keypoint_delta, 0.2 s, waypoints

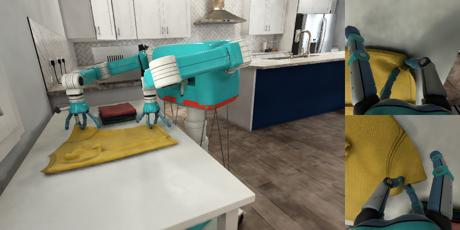R -438 322 848, -1 100 0, 1 0 100, 0, tips 0 -3 123, 75 0 122, 0 9 122, -75 0 121. L -119 361 923, 0 100 -1, 45 1 89, 21, tips 0 17 123, 95 0 110, 0 -18 123, -94 0 110. Base. Camera 374, -2 32 95, 100 6 0

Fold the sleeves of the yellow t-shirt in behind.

R500500500t500530473i500500500m500462461r500500500 L499503497496501491503501506t500495500i502500498m500505500r497500498
